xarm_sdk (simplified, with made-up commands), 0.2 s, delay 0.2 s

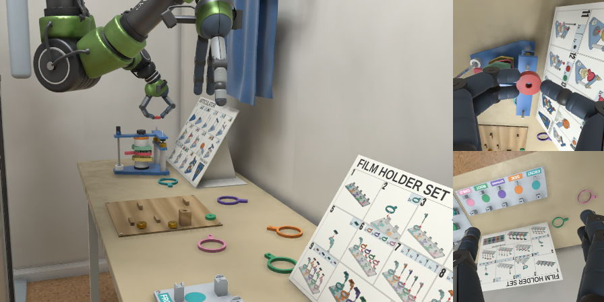R 301 -469 402, 0 1 -100, 14 99 0, 126, tips 0 -75 146, 12 74 147, -12 74 147. L 446 598 188, 0 0 -100, 100 -1 0, 23, tips 0 22 128, 12 -18 130, -12 -18 130. Base. Camera 36 -1241 481, 35 91 -22, 94 -35 3
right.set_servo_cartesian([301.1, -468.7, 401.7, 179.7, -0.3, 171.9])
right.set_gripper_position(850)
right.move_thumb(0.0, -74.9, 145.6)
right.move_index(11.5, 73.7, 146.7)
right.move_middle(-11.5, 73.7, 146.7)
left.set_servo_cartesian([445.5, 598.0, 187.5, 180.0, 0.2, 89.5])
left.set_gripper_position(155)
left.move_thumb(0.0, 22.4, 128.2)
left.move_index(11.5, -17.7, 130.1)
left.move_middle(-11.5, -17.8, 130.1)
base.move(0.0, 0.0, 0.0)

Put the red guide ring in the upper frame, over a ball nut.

right.set_servo_cartesian([301.6, -469.2, 401.4, 179.7, -0.3, 171.9])
right.move_thumb(0.0, -74.8, 145.6)
right.move_index(11.5, 73.6, 146.8)
right.move_middle(-11.5, 73.6, 146.8)
left.set_servo_cartesian([444.5, 597.4, 175.3, 180.0, 0.2, 89.6])
left.set_gripper_position(55)
left.move_thumb(0.0, 19.7, 127.7)
left.move_index(11.5, -15.8, 129.4)
left.move_middle(-11.5, -15.9, 129.5)
base.move(-0.1, -0.1, 0.0)
